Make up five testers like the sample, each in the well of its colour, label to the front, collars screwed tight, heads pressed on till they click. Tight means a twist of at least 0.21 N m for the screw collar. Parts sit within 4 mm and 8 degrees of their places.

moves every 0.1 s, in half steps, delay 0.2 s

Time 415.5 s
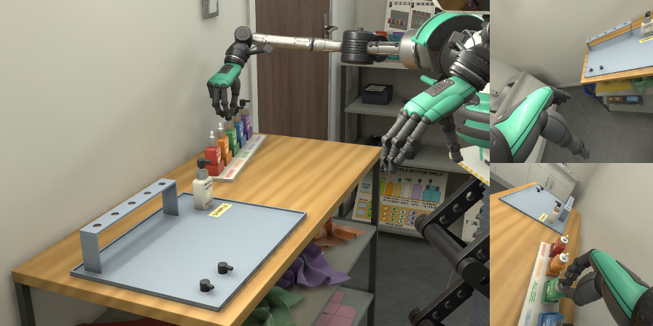C520 R482622696500600492443493418016t514529624i524560626m505561625r490543556l478542551e575583711 L568590496500600501598499518096t515512623i521394624m504394625r487393622l472396602e651597476

R500494500r500500504l500499504
Rr500500504
Rr500500502l500500502
R502498500r500500502
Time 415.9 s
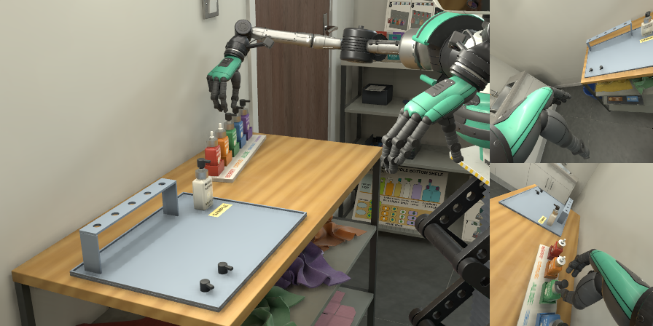C520 R482618695500600492443494418032t515523624i524570626m506570625r490541562l479540556e574582711 L568590496500600501598499518096t515512623i521394624m504394625r487393622l472396602e651597476

R502490500l500500502
R500482500r500500502
Rr500499501
R500494500r500499501
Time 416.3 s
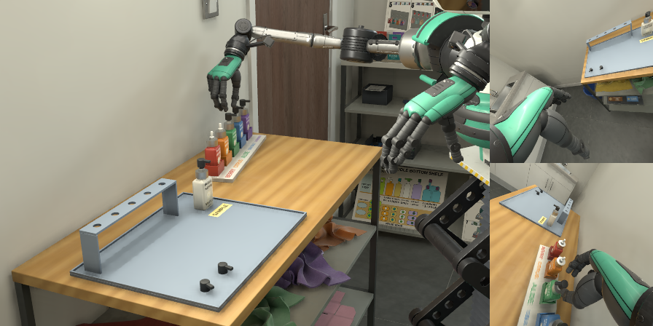C520 R482617695500600492443494418032t515523624i524570626m506571625r490541564l478540558e574582711 L568590496500600501598499518096t515512623i521394624m504394625r487393622l472396602e651597476

Rl501499501
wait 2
R500500500 B505507500
B514519500
B522532500
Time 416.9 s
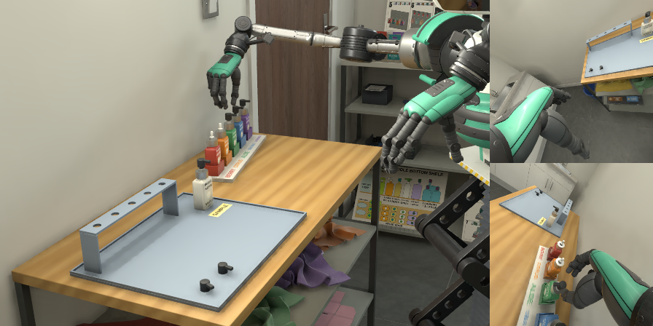C520 R482616695500600492443494418032t515523624i524570626m506571625r490540566l479539560e574581711 L568590496500600501598499518096t515512623i521394624m504394625r487393622l472396602e651597476

R493498484500500498500 B528540500
B531544500
B530543501
B526537501
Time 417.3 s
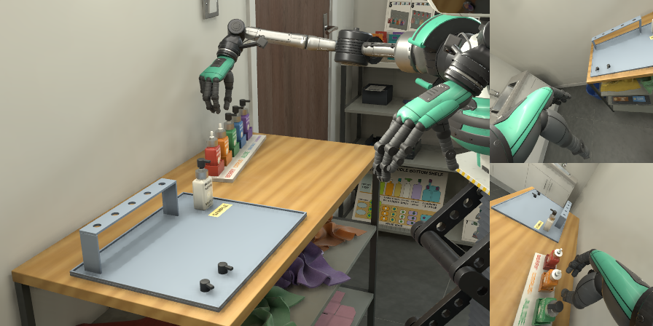C520 R476616683501600491443493418032t515523624i524570626m506571625r490540566l479539560e568581697 L562590484500600500598500518096t515512623i521394624m504394625r487393622l472396602e645597463

B519526500
B509513500
hold
hold
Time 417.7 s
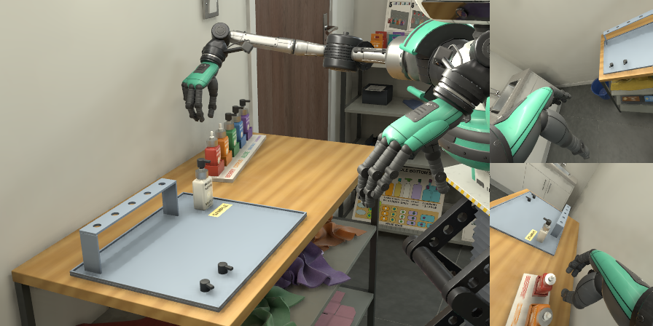C520 R467616664501600492443494418032t515523624i524570626m506571625r490540566l479539560e559581680 L554591465501600501598499518096t515512623i521394624m504394625r487393622l472396602e637597446

hold
hold
hold
hold
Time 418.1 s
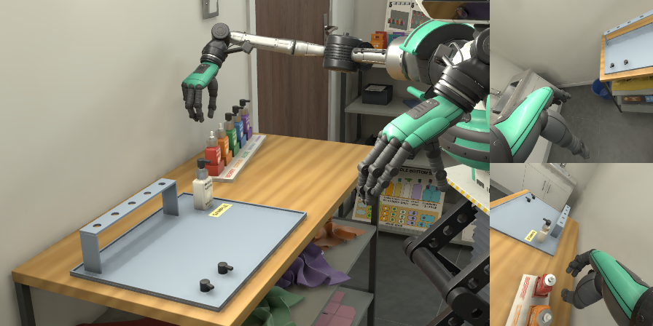C520 R468616665501600491443493418032t515523624i524570626m506571625r490540566l479539560e559581679 L554589466500600500598500518096t515512623i521394624m504394625r487393622l472396602e636597445

hold
hold
hold
hold
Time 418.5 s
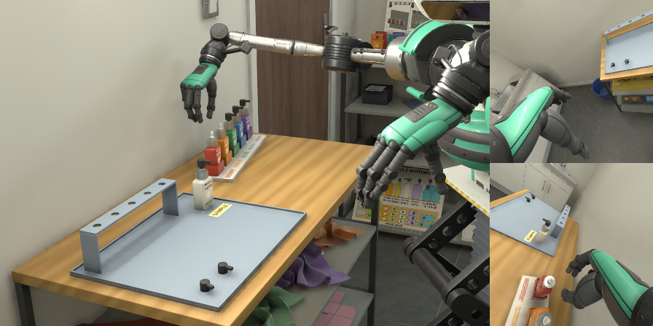C520 R467616664501600491443493418032t515523624i524570626m506571625r490540566l479539560e559581679 L554590465500600501598499518096t515512623i521394624m504394625r487393622l472396602e636597445

R501494482t500501500i500499499m500499500
R505488464500502500500
R509486439502504500500i500499500
R511488417502506500500
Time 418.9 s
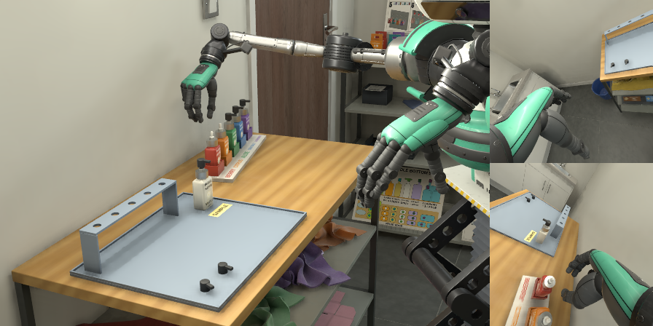C520 R467615662501600491443493418031t515523624i524570626m506570625r490540566l479539560e559581679 L554590465500600501598499518096t515512623i521394624m504394625r487393622l472396602e636597445

R512496401500506500500
R513506395500508500500
R513510395502508500500
R513510395502508500500e493500495
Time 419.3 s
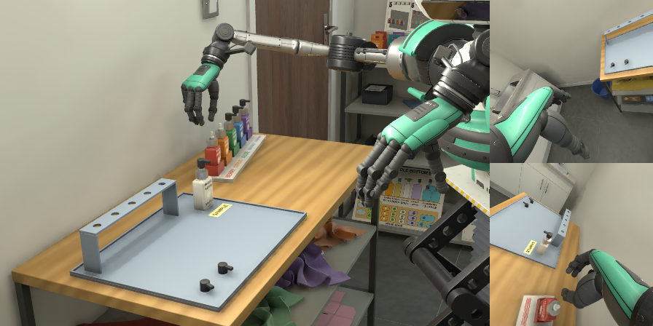C520 R469613646501600492440494420030t515524624i524569626m506570625r490540566l479539560e562582681 L554590465500600501598499518096t515512623i521394624m504394625r487393622l472396602e636597445

R514510393500508500500e486498489
R514508393500510502500
R514510391502510502500
R514510393502510500500
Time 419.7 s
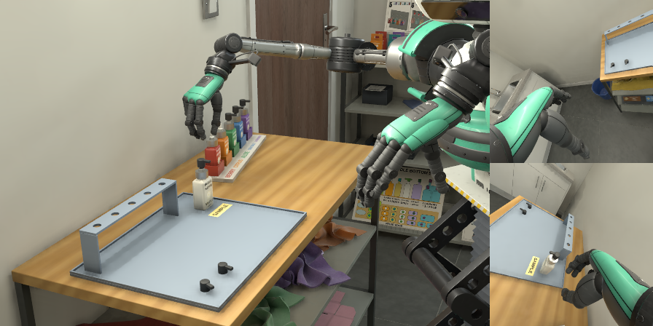C520 R472616624501600494435496424030t515524624i524569626m506570625r490540566l479539560e561582680 L554590465500600501598499518096t515512623i521394624m504394625r487393622l472396602e636597445

R514512393502510500500
R513516395502510500500
R513522397500510500500e463506459
R513528397500510500500e460502452
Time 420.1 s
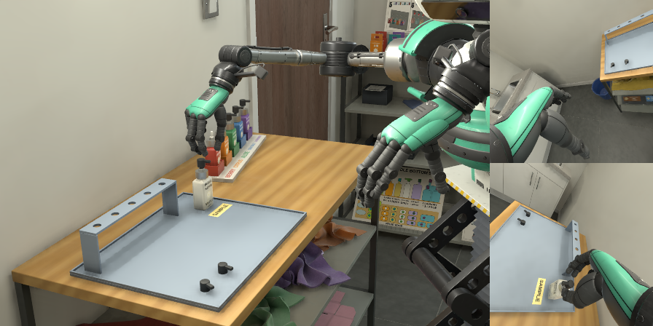C520 R475618601500600496430497429030t515524624i524569626m506570625r490540566l479539560e555584675 L554590465500600501598499518096t515512623i521394624m504394625r487393622l472396602e637597445

R513530397502510500500
R515530397502510500500
R515530399502510500500
R513532399502508500500
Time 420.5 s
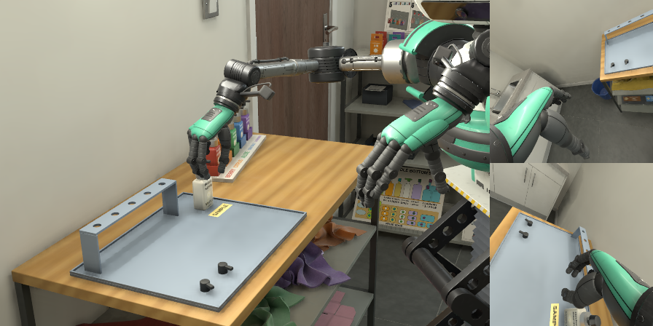C520 R478624579500600497424498435030t515524624i524569626m506570625r490540566l479539560e546585664 L554590465500600501598499518096t515512623i521394624m504394625r487393622l472396602e636597445

R513532399502508500500
R513532397502508500500
R513530397502508500500e478508412
R513532399502508500500e484508412
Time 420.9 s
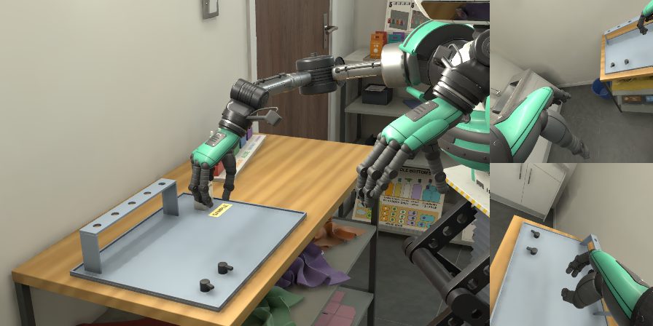C520 R481631557500600499420499440030t515524624i524569626m506570625r490540566l479539560e539589648 L554590465500600501598499518096t515512623i521394624m504394625r487393622l472396602e636597445

R511534406502506502500e489510415
R513542419500506500500e498518424
R508540447e502516447
R503536472
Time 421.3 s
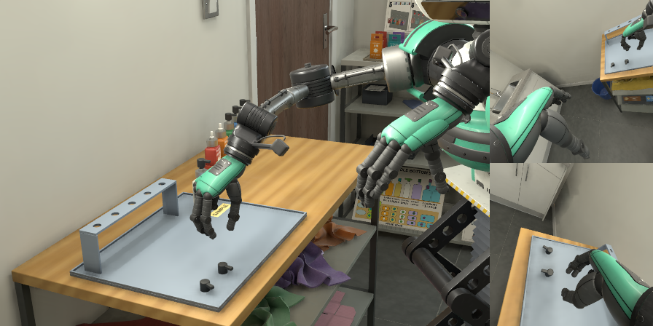C520 R484638536500600500417500444030t515524624i524569626m506570625r490540566l479539560e535591629 L554590465500600501598499518096t515512623i521394624m504394625r487393622l472396602e636597445

R500522490500500502500
hold
R500500502
hold
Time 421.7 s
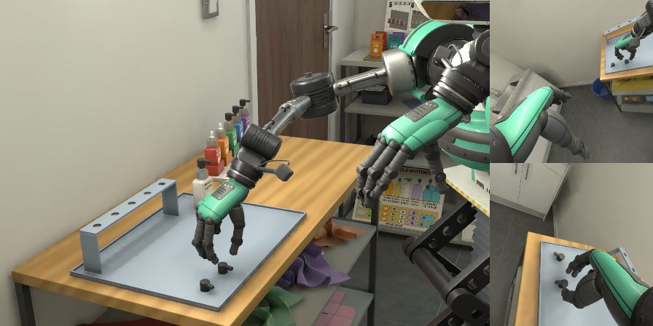C520 R485645527501600500416501445030t515524624i524569626m506570625r490540566l479539560e536594621 L554590465500600501598499518096t515512623i521394624m504394625r487393622l472396602e636597445

R500502502
R500512502
R502522502
R502528500
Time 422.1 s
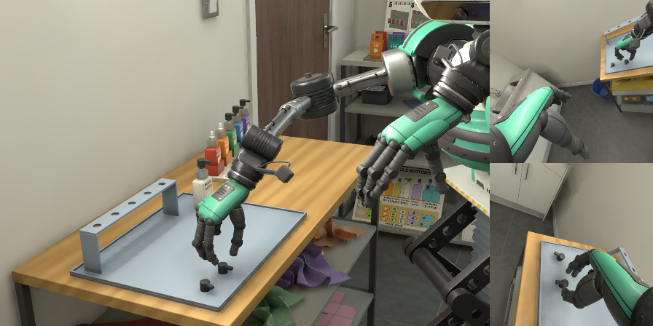C520 R485646528500600500416500445030t515524624i524569626m506570625r490540566l479539560e536594621 L554590465500600501598499518096t515512623i521394624m504394625r487393622l472396602e636597445

R500526500
R500516502
hold
hold
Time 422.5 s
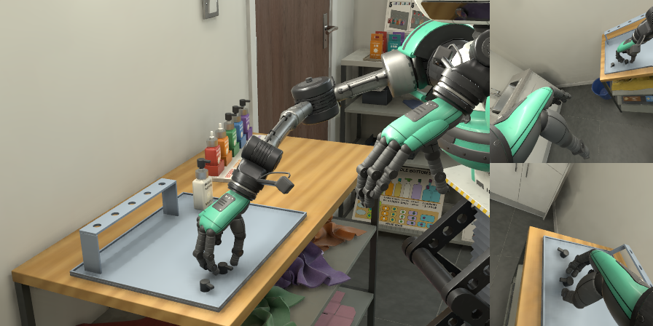C520 R485651528500600500416500446030t515524624i524569626m506570625r490540566l479539560e537597621 L554590465500600501598499518096t515512623i521394624m504394625r487393622l472396602e636597445

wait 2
Rt500502500i500497500m500497500
R500498500t500504500i500494500m500495500
Rt500504500m500495500
Rt500504500i500494500m500495500
Rt500504500i500494500m500495500
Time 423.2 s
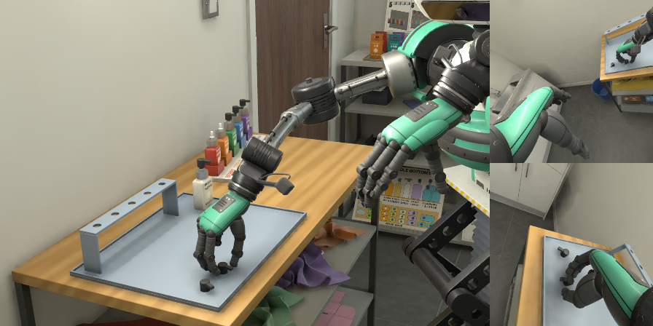C520 R485651528500600500416500446026t515526624i524567626m506567625r490540566l479539560e537597621 L554590465500600501598499518096t515512623i521394624m504394625r487393622l472396602e636597445

Rt500504500i500494500m500495500
Rt500504500i500494500m500495500
Rt500499500i500493500m500495500
Rt500504499i499497499m500498499
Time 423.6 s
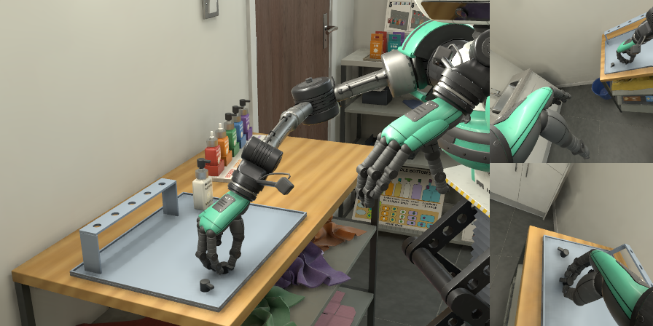C520 R485651528500600500416500446014t515530624i524559626m506561625r490540566l479539560e537597621 L554590465500600501598499518096t515512623i521394624m504394625r487393622l472396602e636597445

Rt501511497i499496498m500497498r500500498l500501498
Rt502519494i498495497m499495497r500500497l501500497
R500498500t502518494i498493497m499494497
R501482504t502517494i498490496m499492496r500500497l501500497
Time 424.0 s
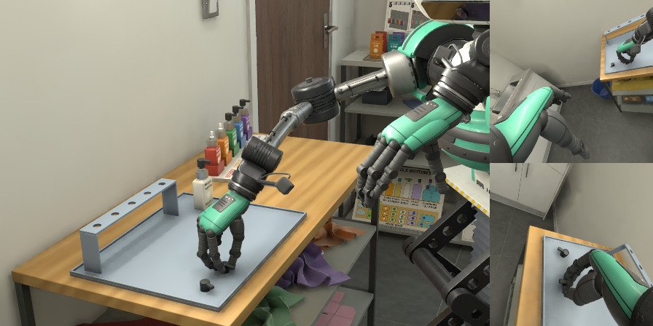C520 R485651528500600500416500446012t515530624i524557626m507559625r490540565l479539559e537597621 L554590465500600501598499518096t515512623i521394624m504394625r487393622l472396602e636597445

R500464512t501516495r500500497
R499452540500498500500l500500497
R497448569500494500500m500492497r500500497l500500498e497474571
R495450591500494500500e504474590
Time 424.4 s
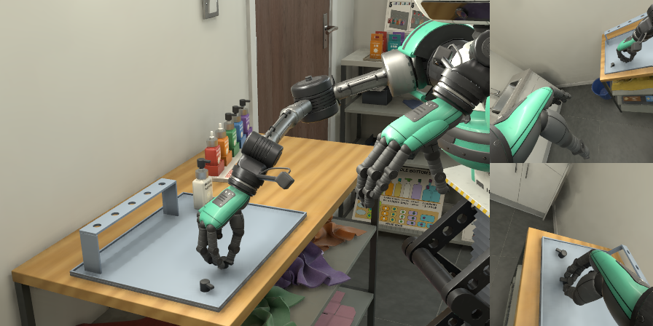C520 R485647529500600500416500446010t515533624i524557626m506559625r490540562l479539556e536596623 L554590465500600501598499518096t515512623i521394624m504394625r487393622l472396602e636597445

R495456601500494500500r500501497l500501498e513478596
R495460605500492500500
R494460607500490500500
R494460607500490500500r499501499l500501499
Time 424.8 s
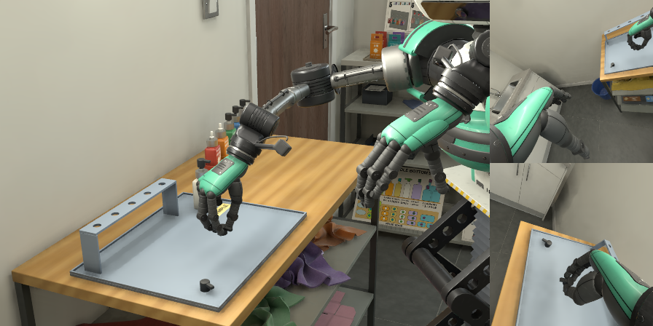C520 R484637546499600500418499442010t515533624i524557626m506559625r491540559l479539553e537591640 L554590465500600501598499518096t515512623i521394624m504394625r487393622l472396602e636597445

R494460607500492500500
R494460607500492500500
R496460607500490498500t502516495r500501499l500501499e545478574
R496462607498490498500e546474568
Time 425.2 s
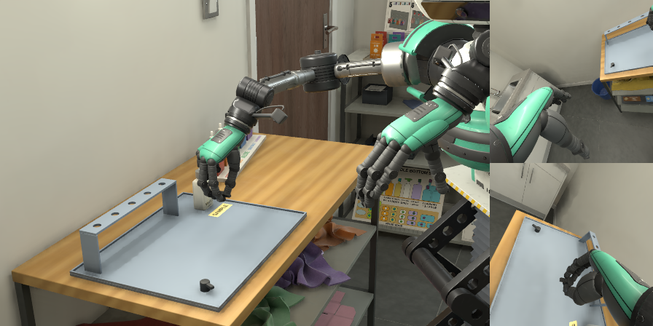C520 R483629568498600499422498437010t515533624i524557626m506559625r490542557l479541552e544588659 L554590465500600501598499518096t515512623i521394624m504394625r487393622l472396602e636597445

R494462607498490500500
R494466607500490500500
R494472609500490500500
R494480611500490500500
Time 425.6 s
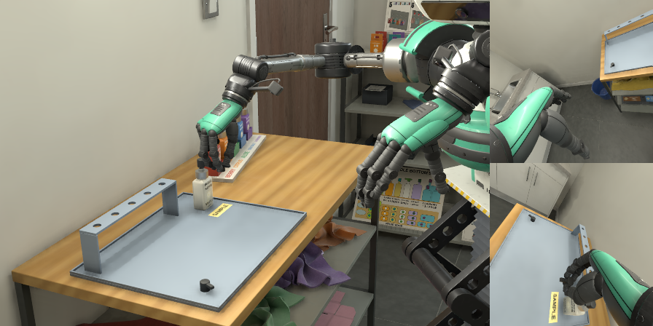C520 R482621591498600498427497432010t515533624i524557626m506559625r490542556l478542551e554583674 L554590465500600501598499518096t515512623i521394624m504394625r487393622l472396602e636597445

R494486611500490500500
R496488611500490500500
R495488613500490500500
R495488613500490500500
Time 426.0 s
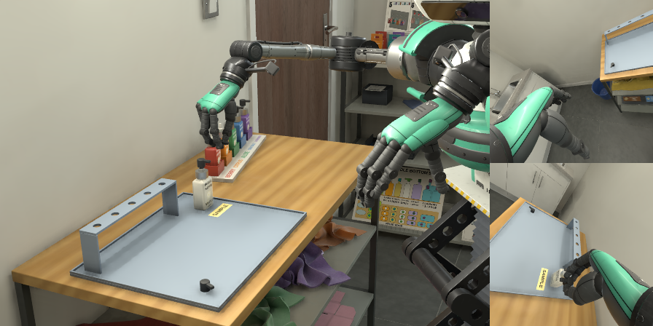C520 R480616614497600498432496426010t515533624i524557626m506559625r490542556l478542551e564581683 L554590465500600501598500518096t515512623i521394624m504394625r487393622l472396602e636597445

R494486611500492500500
R494488611500492500500
R496488611500492500500e509490506
R495488613500492500500e506490503
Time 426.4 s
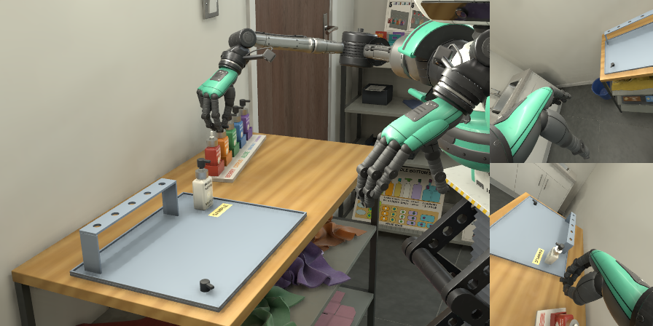C520 R479614638497600497438496422010t515533624i524557626m506559625r490542556l478542551e571580688 L554590465500600501598499518096t515512623i521394624m504394625r487393622l472396602e636597445

R496488611500494500500e496492499
R495504603500494500500
R495516591500494500500
R496528564
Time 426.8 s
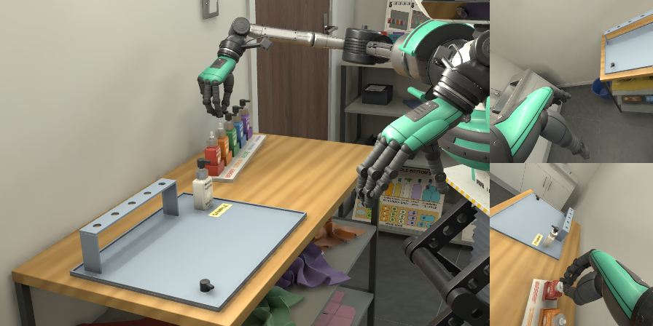C520 R478611662497600496442495419010t515533624i524557626m506559625r490542556l478542551e573578688 L554590465500600501598499518096t515512623i521394624m504394625r487393622l472396602e636597445

R499528540
R501520518
hold
hold
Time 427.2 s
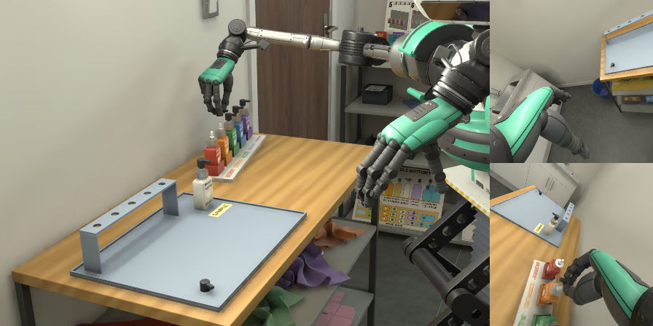C520 R477616677497600495444494417010t515533624i524557626m506559625r490542556l478542551e570579687 L554590465500600501598500518096t515512623i521394624m504394625r487393622l472396602e636597445

hold
hold
hold
R498506498500496500500
R496512497500494500500
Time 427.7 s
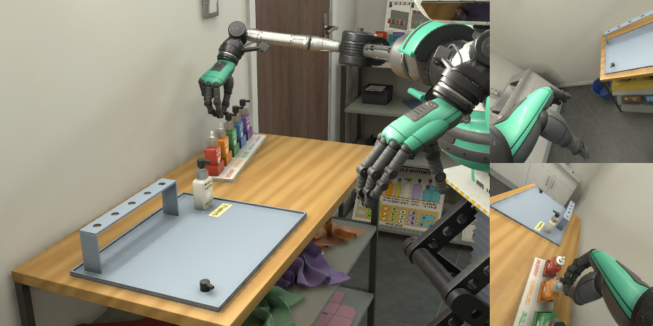C520 R477617677497600496444495417010t515533624i524557626m506559625r490542556l478542551e570580687 L554590465500600501598499518096t515512623i521394624m504394625r487393622l472396602e636597445

R496516497
R500514500
R502510500
R502506500
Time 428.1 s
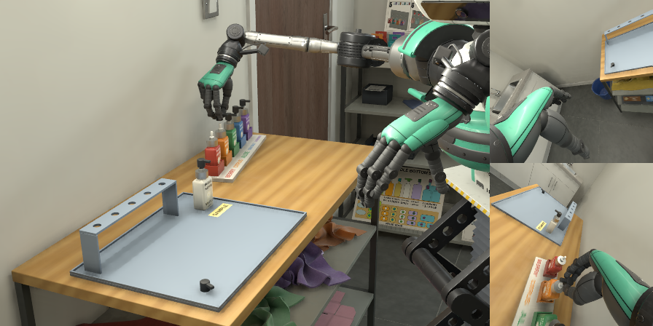C520 R476619677497600496447495416010t515533624i524557626m506559625r490542556l478542551e569580686 L554590465500600501598499518096t515512623i521394624m504394625r487393622l472396602e636597445

R500506500
R500506500
R500504500
R500504500
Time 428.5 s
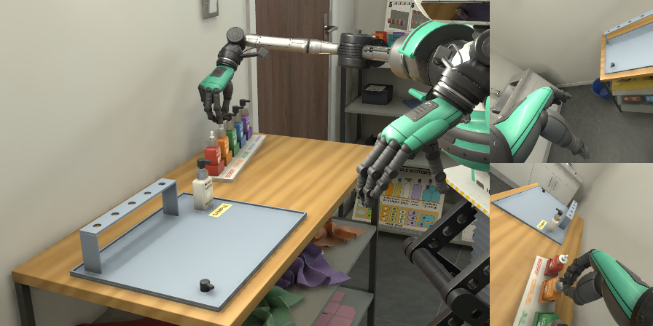C520 R477621677497600496447495416010t515533624i524557626m506559625r490542556l478542551e569581686 L554590465500600501598499518096t515512623i521394624m504394625r487393622l472396602e636597445

hold
hold
hold
R500506500
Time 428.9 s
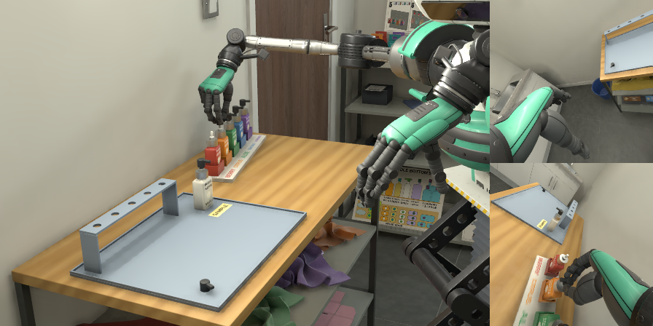C520 R477622677497600496446495416010t515532624i524557625m506558625r490542556l478542551e569581686 L554590465500600501598500518096t515512623i521394624m504394625r487393622l472396602e636597445

R500510500500498500500
R500512500
R500514500
R500516502
R500518502
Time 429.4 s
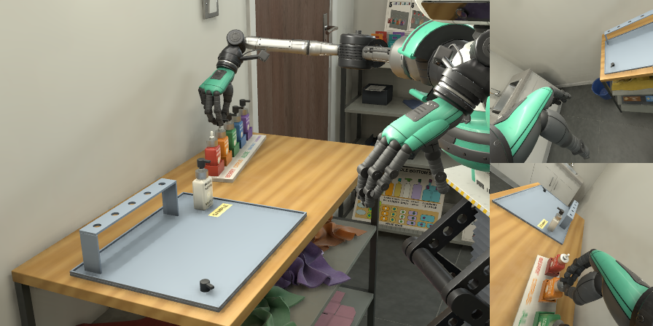C520 R477623677497600495447494415010t515532624i524557625m506558625r490542556l478542551e569581686 L554590465500600501598500518096t515512623i521394624m504394625r487393622l472396602e636597445

hold
hold
hold
R500508500
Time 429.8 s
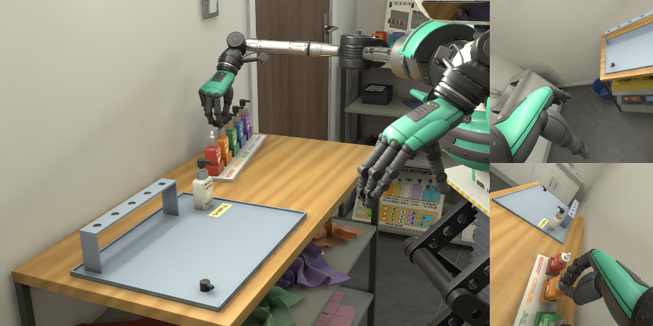C520 R477624677496600495447494415009t515533624i524556625m506558625r490542556l478542551e569582686 L554590465500600501598500518096t515512623i521394624m504394625r487393622l472396602e636597445

hold
R500502500
R500498502
R498496502
R500498500
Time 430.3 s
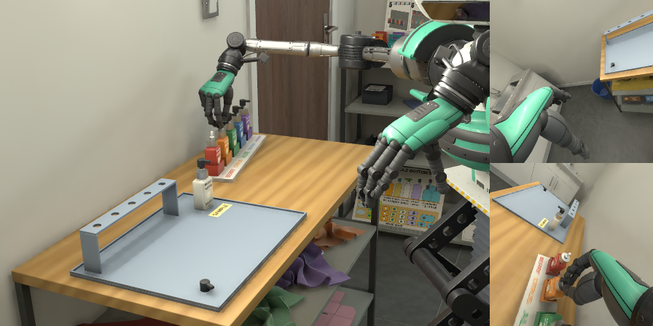C520 R477624677497600496447494415010t515532624i524557625m506558625r490542556l478542551e569582686 L554590465500600501598500518096t515512623i521394624m504394625r487393622l472396602e636597445

hold
hold
R500500500t501513497i498492498m500495498
R500502500t500504499i499497499m500498499
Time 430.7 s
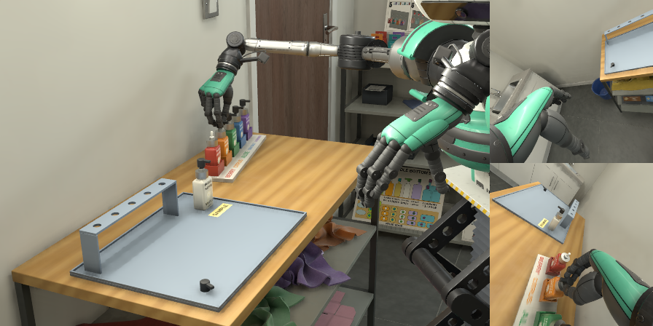C520 R477624677497600496447495415010t515532624i524557625m506558625r490542556l478542551e569582686 L554590465500600501598500518096t515512623i521394624m504394625r487393622l472396602e636597445

Rt500499500i500501500m500501500
R500500500t500499500
R500490500t500499500i500502500m500502500
R500478500t500498500i500502500m500503500
R500468500t500495500i500507500m500507500r500499501l500499501
R500470500t500491500i500511500m500510500r500497503
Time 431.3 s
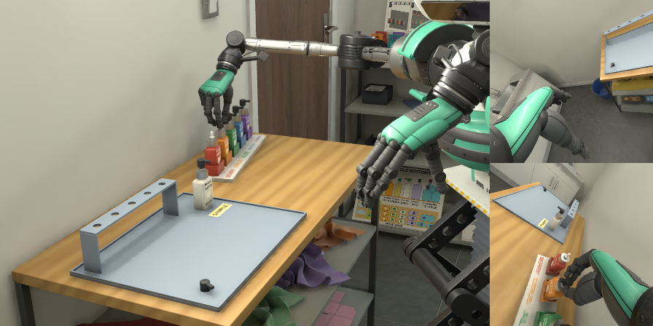C520 R477623677497600496447495415015t515530624i524559626m506560625r490542556l478542551e569582686 L554590465500600501598499518096t515512623i521394624m504394625r487393622l472396602e636597445

R500480500t500494500r500498506l501498505
Rt500498500l501499504
hold
Rr500500502l501498503
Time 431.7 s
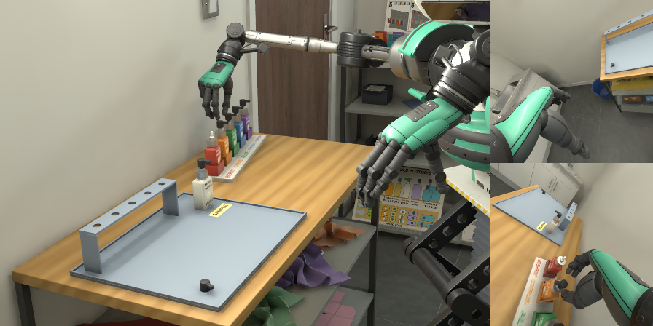C520 R477618677497600496447495415032t515523624i524569626m506570625r490540560l478540554e569580686 L554590465500600501598499518096t515512623i521394624m504394625r487393622l472396602e636597445

Rr500500502l501499503
Rr500500502
R500500498r500500502
Rr500500502l500500501
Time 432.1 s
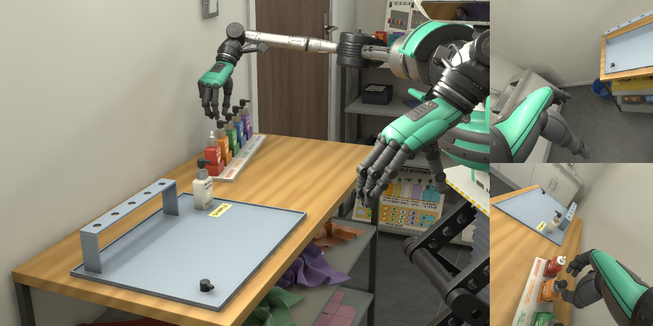C520 R477618677497600496447495415032t515524624i524570626m506571625r490540564l479538558e569580686 L554590465500600501598499518096t515512623i521394624m504394625r487393622l472396602e636597445

Rl500500501
hold
hold
R501482494t500501500i500499500m500499500
R499464482500502500500
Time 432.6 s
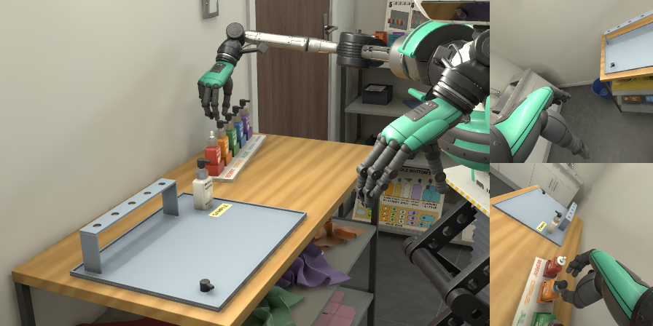C520 R477618677497600496447495415032t515524624i524570626m506571625r490540566l479539559e569580686 L554590465500600501598499518096t515512623i521394624m504394625r487393622l472396602e636597445

R500456455500504500500
R501460427500506500500
R501482405500508500500e513488508
R500502392500510500500e509492506
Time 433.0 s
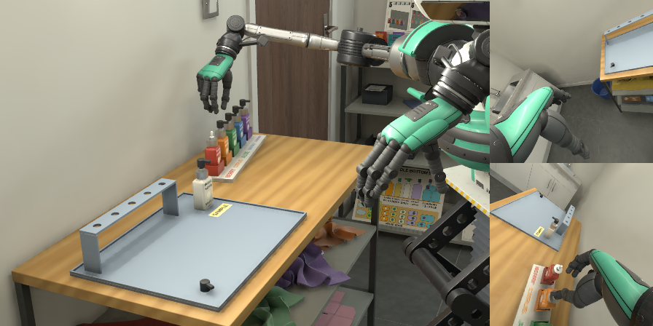C520 R477611670497600496446495416030t515524624i524569626m506570625r490540566l479539559e569579687 L554590465500600501598499518096t515512623i521394624m504394625r487393622l472396602e636597445

R500514388500510500500e500502500
R500516388500512500500
R501514386500512500500
R501516386500512500500
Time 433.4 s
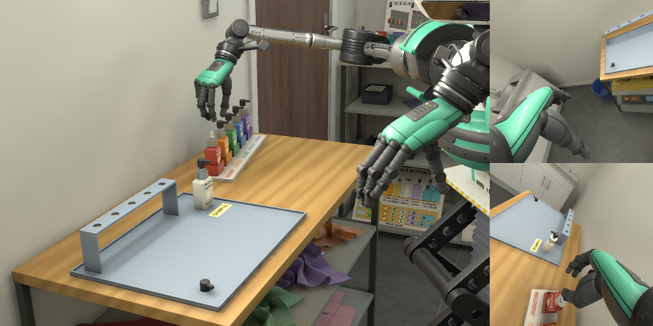C520 R477612648497600497440496420030t515524624i524569626m506570625r490540566l479539559e571578687 L554590465500600501598499518096t515512623i521394624m504394625r487393622l472396602e636597445

R501514386500512500500
R500514388500512500500
R500514388500514500500
R500516388500514500500e456504465
